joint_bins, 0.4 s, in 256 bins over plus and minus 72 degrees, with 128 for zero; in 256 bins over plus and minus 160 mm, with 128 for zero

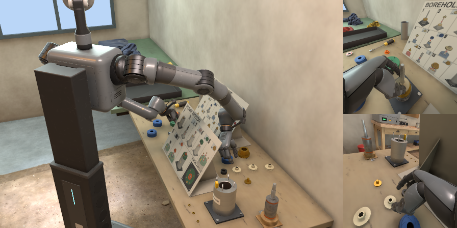R joints 48 66 -102 49 -81 76 14, 351 -581 850, -1 -43 -90, -98 19 -8, 24, tips 17 18 124, 26 74 125, 6 44 75, -13 40 67. L joints 44 1 -85 62 0 -56 139, 528 -202 873, 13 -53 -84, -90 -42 12, 11, tips 15 -28 123, 25 -65 125, 6 -45 64, -14 -42 57. Torso joints 816. Base. Camera -1019 -917 1857, 79 39 -48, 43 -90 -2

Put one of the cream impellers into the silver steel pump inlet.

128 128 128 127 128 128 128 62 128 128 128 128 128 128 128 128 128 128 128 128 127 125 127 121 127 132 130 0 128 128 128 128 128 128 128 128 128 128 128 128 128 128 128 128
